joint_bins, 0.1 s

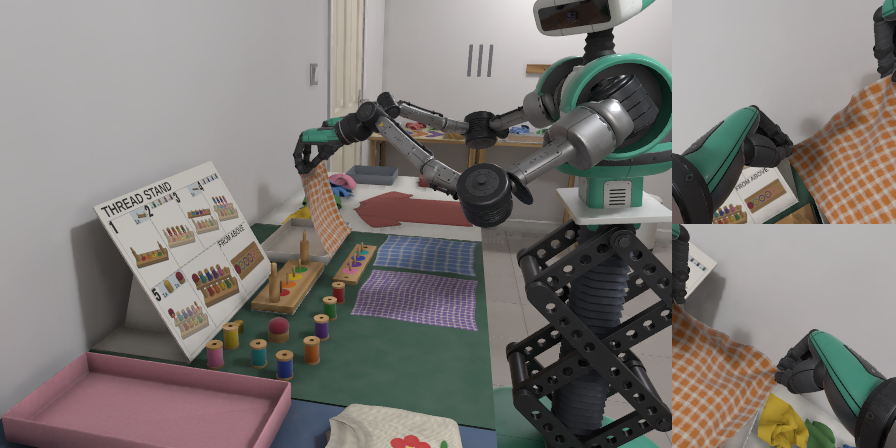R joints 64 35 -51 89 30 -53 40, 692 -128 240, 40 13 -91, 90 13 41, 0, tips 14 39 125, 19 50 125, 4 47 125, -13 47 122, -27 48 110. L joints 58 22 -42 89 18 -60 38, 686 72 240, 41 -13 -90, -90 10 -42, 0, tips 14 -43 124, 20 -52 126, 4 -46 125, -13 -47 122, -28 -49 109. Torso joints 254. Base. Camera 331 1307 496, 21 -93 -30, -97 -22 1

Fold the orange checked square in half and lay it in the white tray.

130 127 125 124 129 131 128 0 128 128 128 128 128 128 128 128 128 128 128 128 128 128 128 129 126 127 124 128 130 127 0 128 128 128 128 128 128 128 128 128 128 128 128 128 128 128 128 128 128 128
